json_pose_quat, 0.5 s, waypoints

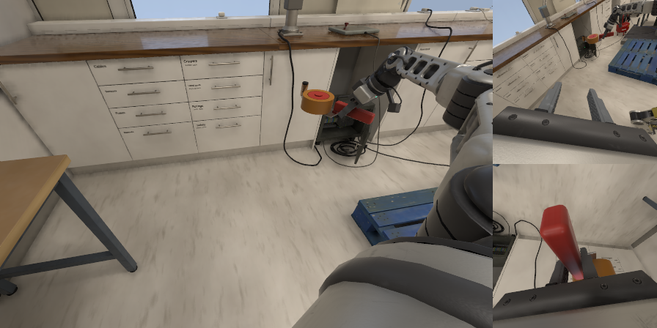R 415 -721 86, 50 1 -87, -3 100 0, 22. L 460 95 352, 30 -86 -42, -89 -10 -45, 50. Base. Head -38 41. Camera 107 -52 426, 59 -46 -66, -62 -79 0
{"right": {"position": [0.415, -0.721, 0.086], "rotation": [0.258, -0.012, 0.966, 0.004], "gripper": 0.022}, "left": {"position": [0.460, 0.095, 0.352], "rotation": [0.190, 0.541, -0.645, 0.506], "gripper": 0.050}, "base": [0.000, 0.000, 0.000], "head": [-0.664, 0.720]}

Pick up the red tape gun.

{"right": {"position": [0.415, -0.721, 0.088], "rotation": [0.264, -0.012, 0.964, 0.005], "gripper": 0.000}, "left": {"position": [0.459, 0.096, 0.352], "rotation": [0.188, 0.540, -0.647, 0.504]}, "base": [0.000, 0.000, -0.142], "head": [-0.661, 0.721]}
